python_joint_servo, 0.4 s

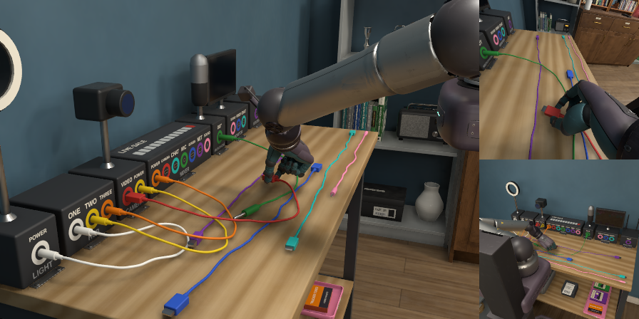R joints -77 89 -65 105 46 48 124, 464 43 826, 41 -19 -89, -42 -91 0, 6, tips 15 31 125, 16 61 126, 7 44 69, -10 40 61, -21 40 55. Torso joints 728. Base. Camera 184 998 1196, 33 -89 -32, -94 -35 0
arm.servo_j([-1.352, 1.547, -1.129, 1.839, 0.801, 0.846, 2.158])
arm.gripper.move(0.006)
arm.move_thumb(0.015, 0.031, 0.125)
arm.move_index(0.016, 0.061, 0.126)
arm.move_middle(0.007, 0.044, 0.069)
arm.move_ring(-0.010, 0.040, 0.061)
arm.move_little(-0.021, 0.040, 0.055)
torso.move(0.728)
base.move(0.000, 0.000, 0.000)

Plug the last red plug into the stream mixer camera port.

arm.servo_j([-1.415, 1.411, -1.250, 1.940, 0.726, 0.830, 2.010])
arm.gripper.move(0.000)
arm.move_thumb(0.017, 0.043, 0.121)
arm.move_index(0.017, 0.048, 0.122)
arm.move_middle(0.007, 0.044, 0.064)
arm.move_ring(-0.010, 0.041, 0.057)
arm.move_little(-0.021, 0.040, 0.053)
